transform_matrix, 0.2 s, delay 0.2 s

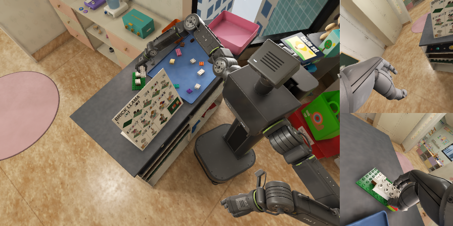R 387 -649 93, 0 1 -100, 93 -38 -1, 25, tips 13 19 104, 21 57 105, 5 57 105, -9 35 47, -18 35 43. L 382 299 361, 0 0 -100, -97 26 0, 30, tips 13 -10 104, 12 -69 105, 5 -37 63, -8 -34 55, -17 -32 50. Base. Camera 555 240 1157, -16 -42 -89, -89 45 -6
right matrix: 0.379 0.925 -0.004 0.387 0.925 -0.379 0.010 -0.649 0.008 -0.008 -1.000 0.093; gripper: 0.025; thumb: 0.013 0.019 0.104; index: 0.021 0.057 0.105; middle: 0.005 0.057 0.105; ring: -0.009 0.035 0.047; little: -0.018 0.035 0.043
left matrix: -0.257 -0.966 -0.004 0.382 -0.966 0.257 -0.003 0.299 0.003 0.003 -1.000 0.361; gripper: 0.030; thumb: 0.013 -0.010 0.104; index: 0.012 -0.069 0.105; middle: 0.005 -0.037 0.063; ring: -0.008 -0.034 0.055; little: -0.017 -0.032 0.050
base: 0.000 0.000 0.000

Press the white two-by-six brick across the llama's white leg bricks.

right matrix: 0.387 0.922 0.007 0.437 0.922 -0.387 0.005 -0.651 0.007 0.005 -1.000 0.070; gripper: 0.010; thumb: 0.019 0.058 0.085; index: 0.018 0.038 0.098; middle: 0.005 0.037 0.096; ring: -0.009 0.035 0.048
left matrix: -0.257 -0.966 -0.004 0.382 -0.966 0.257 -0.004 0.299 0.005 0.002 -1.000 0.361; thumb: 0.012 -0.010 0.105; ring: -0.008 -0.034 0.054
